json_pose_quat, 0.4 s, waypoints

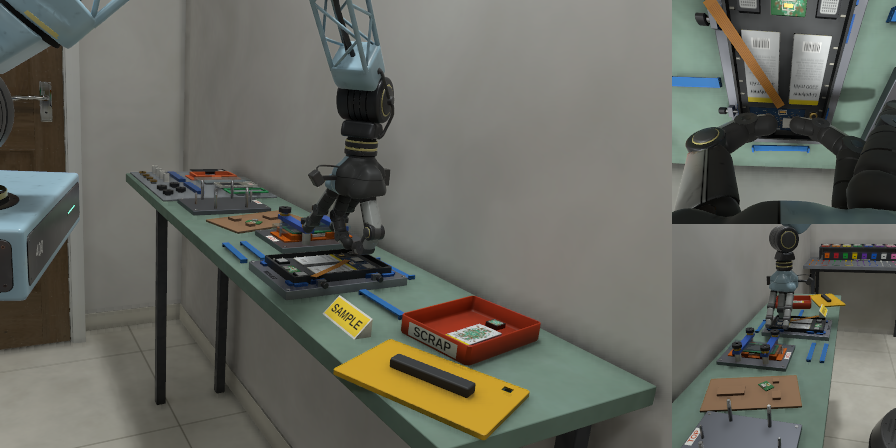R 643 267 51, 0 0 -100, -27 96 0, 14, tips 0 -20 158, 30 125 157, 0 17 160, -30 124 157. Camera 334 -782 360, 25 94 -23, 97 -23 8
{"arm": {"position": [0.643, 0.267, 0.051], "rotation": [0.000, 0.138, -0.990, -0.001], "gripper": 0.014, "thumb": [0.000, -0.020, 0.158], "index": [0.030, 0.125, 0.157], "middle": [0.000, 0.017, 0.160], "ring": [-0.030, 0.124, 0.157]}}

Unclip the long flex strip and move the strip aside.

{"arm": {"position": [0.638, 0.262, 0.065], "rotation": [0.000, 0.267, -0.964, 0.000], "thumb": [0.000, -0.021, 0.158]}}
